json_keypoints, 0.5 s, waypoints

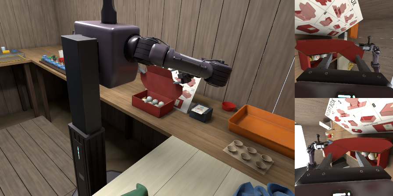R 506 -97 270, 10 89 -45, 5 -45 -89, 75. L 504 145 271, 11 -89 -45, -4 -45 89, 75. Base. Camera -549 -746 698, 70 57 -44, 65 -75 6
{"right": {"points": [493.9, -203.5, 323.5, 503.7, -75.4, 311.9, 508.4, -118.5, 227.5]}, "left": {"points": [490.3, 251.4, 325.1, 501.8, 123.4, 313.5, 505.6, 166.4, 229.3]}, "base": [0.0, 0.0, 0.000]}

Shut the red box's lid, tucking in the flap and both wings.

{"right": {"points": [467.5, -195.0, 321.3, 467.0, -74.6, 282.3, 509.5, -118.4, 229.7]}, "left": {"points": [462.6, 242.3, 321.0, 464.3, 121.6, 282.7, 506.2, 166.0, 229.9]}, "base": [0.1, 0.0, 0.000]}
